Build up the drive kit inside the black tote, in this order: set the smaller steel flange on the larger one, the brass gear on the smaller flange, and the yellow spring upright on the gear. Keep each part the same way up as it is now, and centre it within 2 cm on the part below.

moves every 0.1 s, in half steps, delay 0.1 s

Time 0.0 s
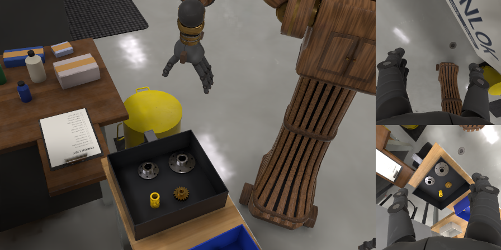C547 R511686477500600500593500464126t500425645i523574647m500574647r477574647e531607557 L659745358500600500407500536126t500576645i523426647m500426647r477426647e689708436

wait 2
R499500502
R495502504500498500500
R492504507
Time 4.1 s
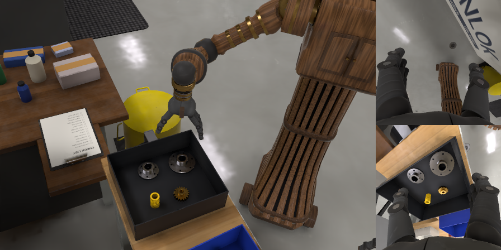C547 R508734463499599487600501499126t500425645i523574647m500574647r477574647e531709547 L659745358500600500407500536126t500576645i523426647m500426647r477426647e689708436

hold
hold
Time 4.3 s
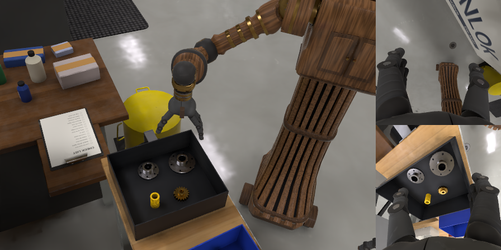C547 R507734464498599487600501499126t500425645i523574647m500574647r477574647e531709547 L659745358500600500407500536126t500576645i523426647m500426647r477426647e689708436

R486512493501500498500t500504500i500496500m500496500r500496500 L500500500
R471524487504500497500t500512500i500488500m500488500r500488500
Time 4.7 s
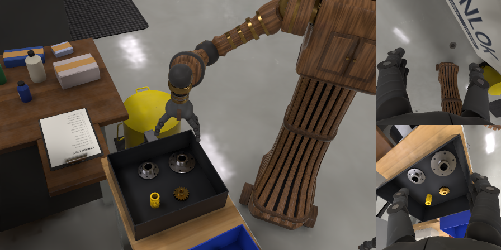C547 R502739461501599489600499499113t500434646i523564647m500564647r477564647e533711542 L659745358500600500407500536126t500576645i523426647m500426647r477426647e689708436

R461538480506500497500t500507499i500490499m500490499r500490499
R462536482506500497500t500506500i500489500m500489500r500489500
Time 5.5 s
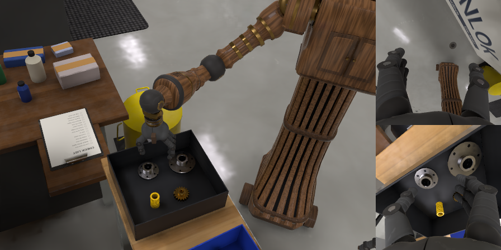C547 R486755454508600497600492499074t500448645i523540647m500540647r477540647e537708518 L659745358500600500407500536126t500576645i523426647m500426647r477426647e689708436

R464530483505500498500t500511500
R473524486505500498500t500499500i500499500m500499500r500499500
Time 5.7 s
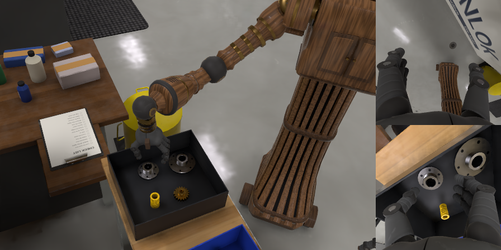C547 R481758452510599498599490499068t500453645i523538647m500538647r477538647e537704511 L659745358500600500407500536126t500576645i523426647m500426647r477426647e689708436

R486512493t500507500i500494500m500494500r500494500
R495502497t500503500i500499500m500499500r500499500
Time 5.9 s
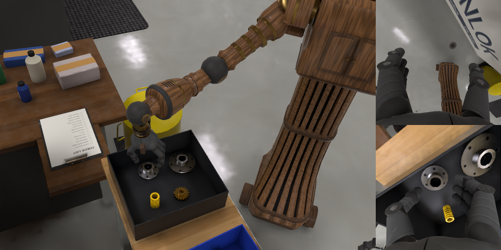C547 R479761450511599500599489499065t500455645i523537647m500537647r477537647e537700507 L659746358500600500407500536126t500576645i523426647m500426647r477426647e689708436

Rt500505500
R499498502i500501500m500501500r500501500
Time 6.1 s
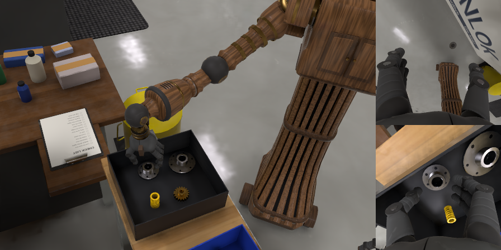C547 R479761450511599500599489499060t500458645i523535647m500535647r477535647e537700507 L659746358500600500407500536126t500576645i523426647m500426647r477426647e689708436

Rt500503500i500501500m500501500r500501500
hold
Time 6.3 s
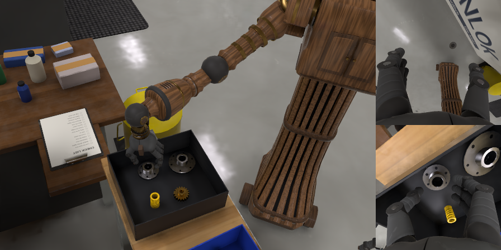C547 R479761451511599500599489499059t500459645i523536647m500536647r477536647e537700507 L659745358500600500407500536126t500576645i523426647m500426647r477426647e689708436

R500508500
R501520503
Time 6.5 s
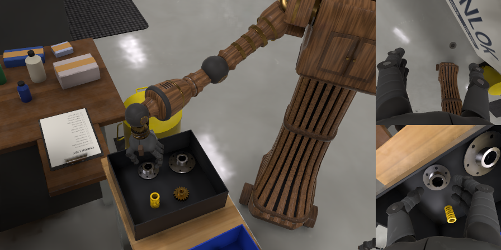C547 R479762450510599500599490499058t500461645i523536647m500536647r477536647e537700507 L659745358500600500407500536126t500576645i523426647m500426647r477426647e689708436

R501530503
R501534503
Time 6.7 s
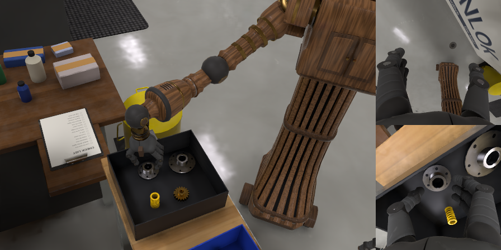C547 R479765451511599500599489498058t500461645i523536647m500536647r477536647e537700507 L659745358500600500407500536126t500576645i523426647m500426647r477426647e689708436

R502530501t500505500i500495500m500495500r500495500
R500524500
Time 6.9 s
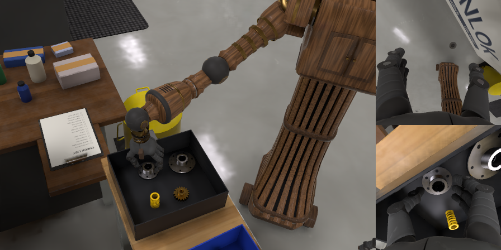C547 R479769451511599500599489498057t500461645i523536647m500536647r477536647e537700506 L659745358500600500407500536126t500576645i523426647m500426647r477426647e689708436

R500516500t500505500i500495500m500495500r500495500
Rt500505500i500495500m500495500r500495500
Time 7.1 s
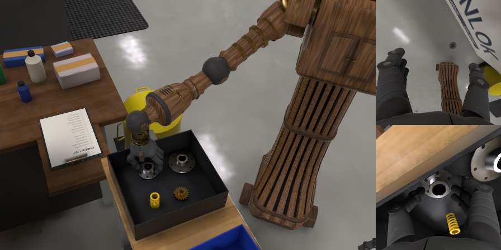C547 R479771451511599500599489499051t500464645i523533647m500533647r477533647e538700505 L659745358500600500407500536126t500576645i523426647m500426647r477426647e689708436

Rt500505500i500495500m500495500r500495500
Rt500501500i500495500m500495500r500495500
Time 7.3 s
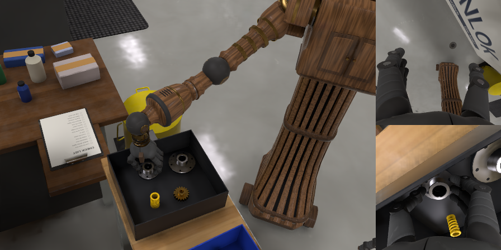C547 R479771451511599500599489499048t500466645i523531647m500531647r477531647e538700505 L659745358500600500407500536126t500576645i523426647m500426647r477426647e689708436

Rt500499500i500495500m500501500r500495500
Ri500495500m500501500r500495500
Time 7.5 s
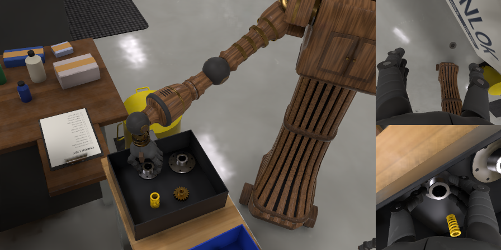C547 R479771451511599500599489499045t500467645i523527647m500530647r477527647e538700505 L659745358500600500407500536126t500576645i523426647m500426647r477426647e689708436

Ri500495500r500495500
Ri500495500r500495500
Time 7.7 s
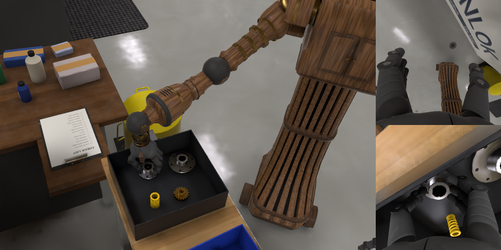C547 R479771451510599500599490499047t500466645i523525647m500531647r477525647e538700505 L659745358500600500407500536126t500576645i523426647m500426647r477426647e689708436

Ri500495500r500495500
Ri500495500r500495500
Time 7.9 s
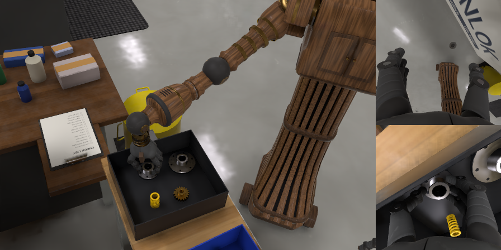C547 R479771451510599500599490499047t500466645i523521647m500531647r477521647e538700505 L659745358500600500407500536126t500576645i523426647m500426647r477426647e689708436

Ri500495500r500495500
Ri500495500r500495500
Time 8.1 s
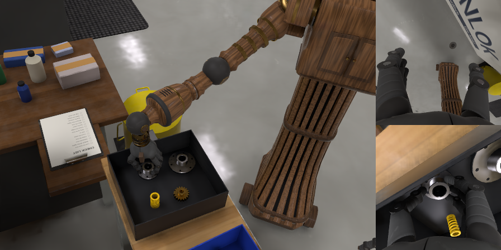C547 R479771451510599500599490499047t500466645i523520647m500531647r477519647e538700505 L659745358500600500407500536126t500576645i523426647m500426647r477426647e689708436

Ri500500499r500495500
Rt500506499i500497499m500497499r500497499
Rt500519495i500492497m500490498r500492497
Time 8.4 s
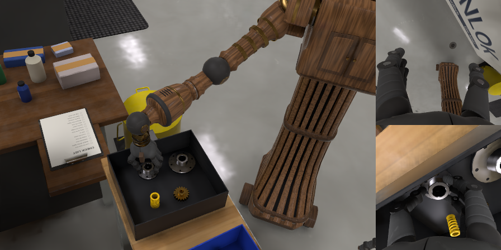C547 R479771451511599500599489499044t500468645i523518646m500530646r477517647e538700505 L659745358500600500407500536126t500576645i523426647m500426647r477426647e689708436

Rt500528490i500486495m500485496r500488494
Rt500523492m500488497r500489495
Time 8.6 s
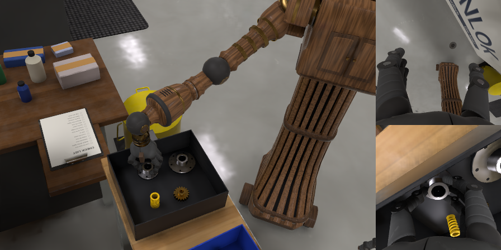C547 R479771451511599500599489498038t500472644i523515646m500528646r477515646e538700505 L659745358500600500407500536126t500576645i523426647m500426647r477426647e689708436

R504488500500504500500t500520494i500489497m500488497r500488496
R512468504500508500500
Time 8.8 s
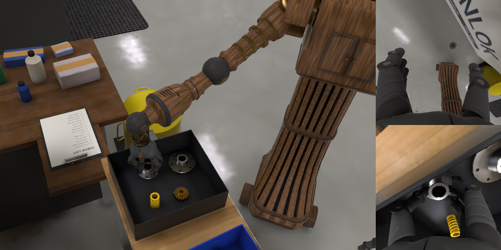C547 R479771451511599500599489497038t500472644i523515646m500528646r477515646e538701506 L659745358500600500407500536126t500576645i523426647m500426647r477426647e689708436

R522458509500514500500t500522493i500489497m500486497r500487496
R539458516500520500500t500525491i500487495m500485496r500486495
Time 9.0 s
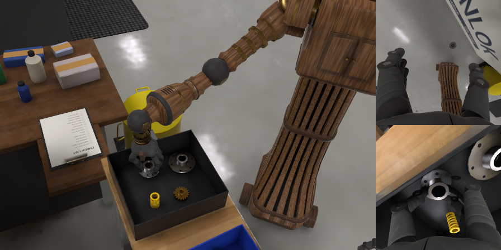C547 R482766452510599499599490490038t500472644i523514646m500527646r477514646e538705511 L659746358500600500407500536126t500576645i523426647m500426647r477426647e689708436

R553464523498524499500t500529489i500486494m500483496r500485494
R568470526498524499500
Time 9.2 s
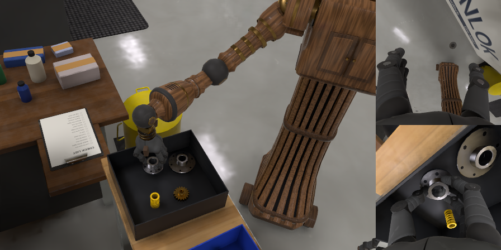C547 R489762454510599498598490481038t500472644i523514646m500527646r477514646e539711518 L659745358500600500407500536126t500576645i523426647m500426647r477426647e689708436

R577476529500526500500t500529488i500486494r500484493
R579478530501528498500r500484494
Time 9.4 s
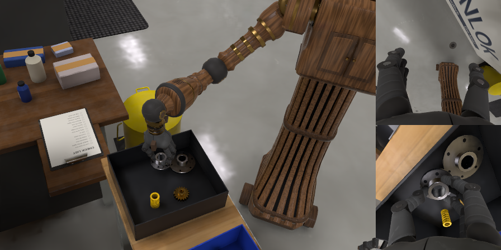C547 R495761456509600497596491474038t500472644i523514646m500527646r477514646e540716527 L659745358500600500407500536126t500576645i523426647m500426647r477426647e689708436

R575480530501530498500
R561490522499524497500
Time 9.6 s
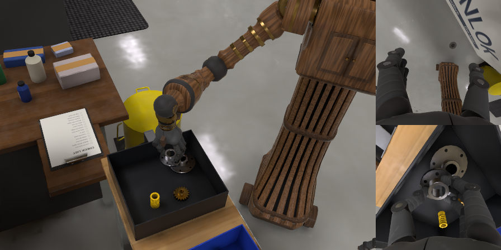C547 R505759460509600496592491461038t500472644i523514646m500527646r477514646e540719535 L659745358500600500407500536126t500576645i523426647m500426647r477426647e689708436

R544502516499514497500
R524504510501508498500
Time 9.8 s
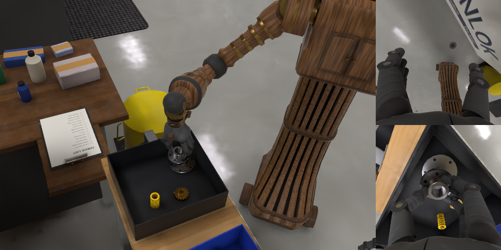C547 R509759462509600496590490457038t500472644i523514646m500527646r477514646e541720539 L659745358500600500407500536126t500576645i523426647m500426647r477426647e689708436

R510500503
R503496499
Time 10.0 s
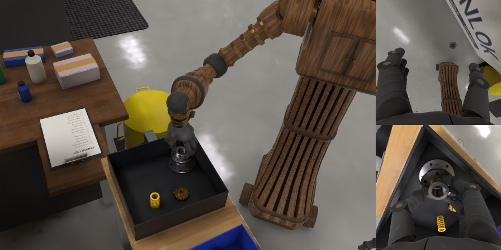C547 R510760462509600496589490456038t500472644i523514646m500527646r477514646e541721539 L659745358500600500407500536126t500576645i523426647m500426647r477426647e689708436

hold
hold
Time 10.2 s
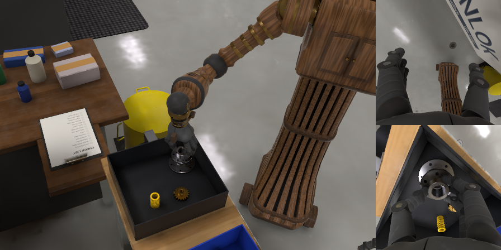C547 R510760462509599496589490456038t500472644i523514646m500527646r477514646e541721539 L659745358500600500407500536126t500576645i523426647m500426647r477426647e689708436

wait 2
R501494503
Rt500529489m500482495
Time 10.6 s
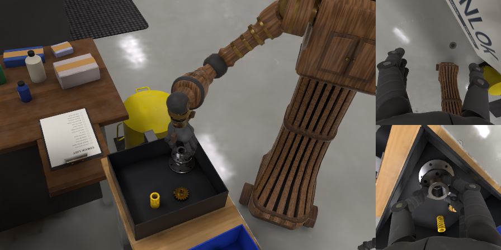C547 R510760462509599496589490456038t500472644i523514646m500527646r477514646e541721540 L659745358500600500407500536126t500576645i523426647m500426647r477426647e689708436

hold
hold
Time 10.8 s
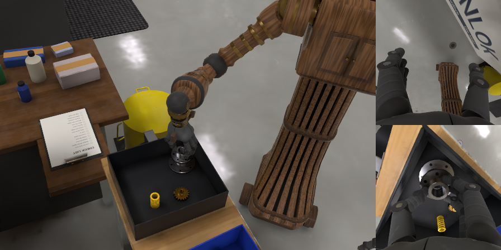C547 R510759462509599496589490456038t500472644i523514646m500527646r477514646e541720540 L659745358500600500407500536126t500576645i523426647m500426647r477426647e689708436

R502504501
R502512501
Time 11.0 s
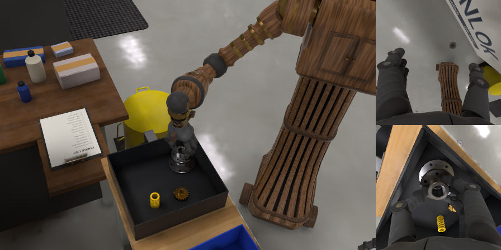C547 R510761462509599496589490456038t500472644i523514646m500527646r477514646e541721540 L659745358500600500407500536126t500576645i523426647m500426647r477426647e689708436

R502514501
R502512501t500522492i500489496m500486496r500488495
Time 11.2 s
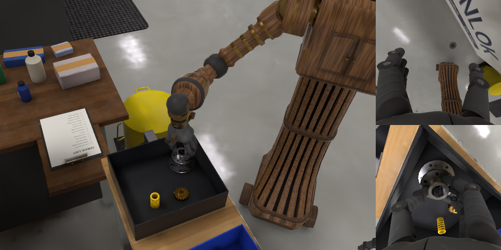C547 R510762462509599496589490456038t500472644i523514646m500527646r477514646e542721540 L659745358500600500407500536126t500576645i523426647m500426647r477426647e689708436

R502506501t500508498i500496499m500495499r500496499
Rt500499500i500501500m500501500r500501500
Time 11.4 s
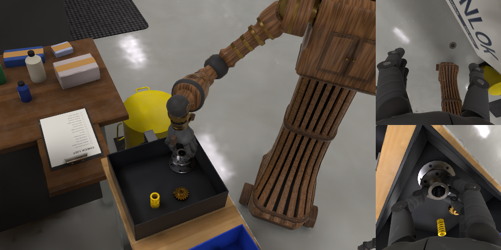C547 R510763462509599496589490456038t500472644i523514646m500527646r477515646e542722540 L659745358500600500407500536126t500576645i523426647m500426647r477426647e689708436

Rt500498500i500502500m500502500r500502500
Rt500497500i500504500m500504500r500503500
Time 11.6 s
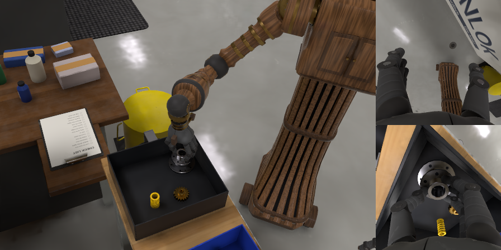C547 R510763462509599496589490456043t500469644i523516646m500529647r477517647e542722540 L659745358500600500407500536126t500576645i523426647m500426647r477426647e689708436

Rt500497500i500505500m500504500r500504500
Rt500489500i500521500m500510500r500517500
Ri500521500m500506500r500522499
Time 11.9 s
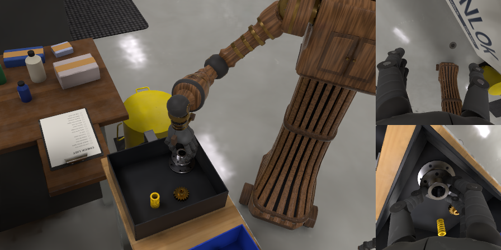C547 R510763462509599496589490456046t500468644i523519646m500531647r477518647e542722540 L659745358500600500407500536126t500576645i523426647m500426647r477426647e689708436

Rt500494501i500516500m500503500r500516500
Rt500500501i500506500r500507500
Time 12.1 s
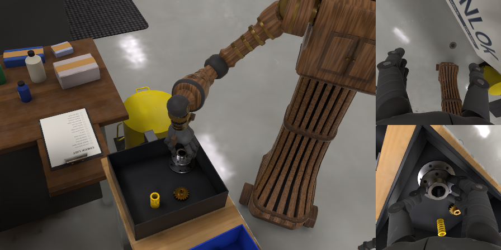C547 R510763462509599496589490456058t500460645i523535646m500536647r477535646e542722540 L659745358500600500407500536126t500576645i523426647m500426647r477426647e689708436

Rt500502500
Ri500499500
